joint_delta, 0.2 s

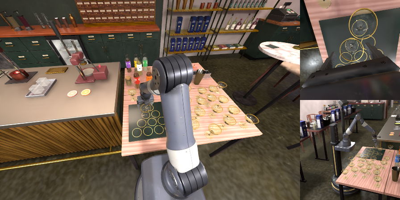R joints -14 40 91 -1 37 4, 536 118 144, 20 4 -98, 19 -98 0, 94. Torso joints 545. Base. Head -7 48. Camera 19 144 777, 66 -8 -74, -12 -99 0

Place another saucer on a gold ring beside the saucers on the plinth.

R496506434511554472502 B500500500
